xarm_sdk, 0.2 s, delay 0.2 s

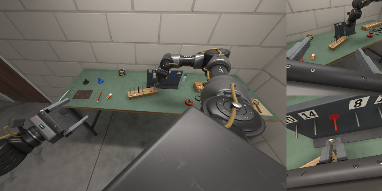R 534 -587 120, 46 -43 -78, -68 -73 0, 11. L 470 16 304, 29 -95 -12, -92 -25 -29, 110. Camera 110 -52 642, 51 -44 -74, -65 -76 0
right.set_servo_cartesian([534.0, -586.9, 119.6, -179.8, -39.1, -43.1])
right.set_gripper_position(84)
left.set_servo_cartesian([469.8, 16.3, 304.3, -112.9, -71.7, -141.0])
left.set_gripper_position(850)

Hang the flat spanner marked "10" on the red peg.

right.set_servo_cartesian([528.2, -598.7, 113.4, -179.9, -39.2, -44.7])
right.set_gripper_position(0)
left.set_servo_cartesian([470.0, 16.7, 304.2, -112.8, -71.7, -141.1])
